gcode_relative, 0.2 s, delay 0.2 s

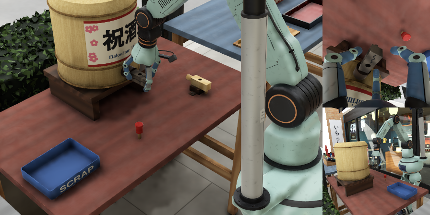R 507 93 174, 16 3 -99, -14 99 0, 75, tips 0 -45 146, 39 23 146, -39 23 146. Base. Camera -586 887 1048, 63 -50 -59, -63 -78 0

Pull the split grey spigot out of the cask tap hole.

G91 G1 X0.5 Y0.1 Z0.0 A0.0 B0.0 C0.0 S75.5
